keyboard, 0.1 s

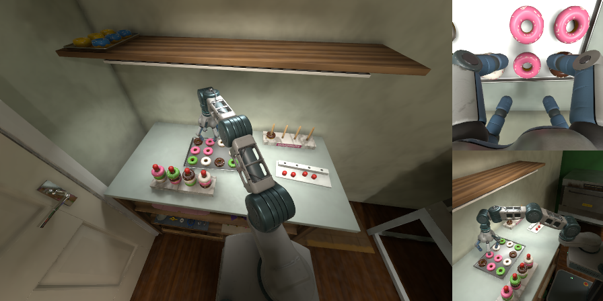R -101 616 676, -4 100 8, -64 -8 76, 83, tips 0 -51 157, 51 0 157, 0 51 157, -51 0 157. Base. Camera 707, 0 75 66, 100 0 0

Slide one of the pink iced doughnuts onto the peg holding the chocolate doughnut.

> a1 f10 w2 x7 thumb 0 6 0 index -6 0 0 middle 0 -6 0 ring 5 0 0
